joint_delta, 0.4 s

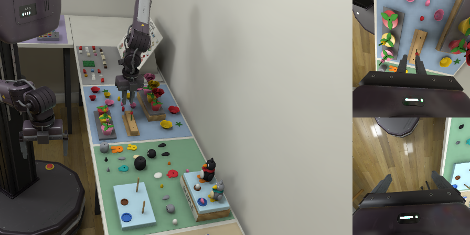R joints -10 2 -2 117 5 -107 43, 390 -223 174, 0 0 -100, 71 71 0, 110. L joints 83 55 -117 110 -60 -14 110, 377 241 137, -1 -1 -100, 54 84 -1, 21. Torso joints 877. Base. Camera 1048 -773 975, -32 74 -59, 85 49 16

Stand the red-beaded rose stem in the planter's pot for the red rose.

R499500500501500500500500 L505496484455521521462500 B500500500
